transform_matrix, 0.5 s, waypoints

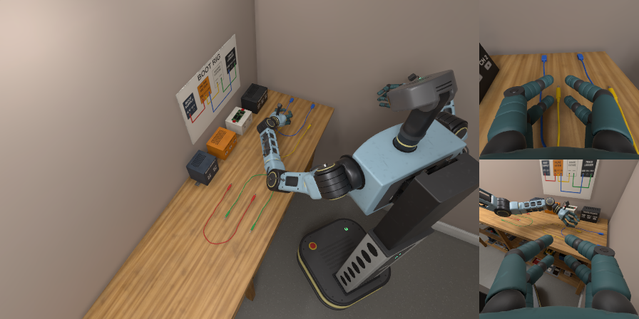R 361 -249 1082, 45 84 -31, 88 -47 0, 16, tips 19 -16 131, 19 16 131, -19 16 131, -19 -16 131. L 646 52 885, 47 -78 -42, -85 -52 0, 16, tips 19 16 131, 19 -16 131, -19 -16 131, -19 16 131. Base. Camera -252 635 1945, 56 -18 -80, -41 -91 -8
right matrix: 0.146 0.883 0.446 0.361 0.272 -0.469 0.840 -0.249 0.951 -0.001 -0.309 1.082; gripper: 0.016; thumb: 0.019 -0.016 0.131; index: 0.019 0.016 0.131; middle: -0.019 0.016 0.131; ring: -0.019 -0.016 0.131
left matrix: 0.220 -0.853 0.473 0.646 -0.352 -0.522 -0.777 0.052 0.910 0.004 -0.416 0.885; gripper: 0.016; thumb: 0.019 0.016 0.131; index: 0.019 -0.016 0.131; middle: -0.019 -0.016 0.131; ring: -0.019 0.016 0.131
base: 0.000 0.000 0.000

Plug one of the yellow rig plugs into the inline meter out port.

right matrix: 0.146 0.883 0.446 0.361 0.272 -0.470 0.840 -0.249 0.951 -0.001 -0.309 1.081
left matrix: 0.174 -0.848 0.500 0.647 -0.279 -0.529 -0.801 0.054 0.944 0.000 -0.329 0.877; thumb: 0.019 0.016 0.132
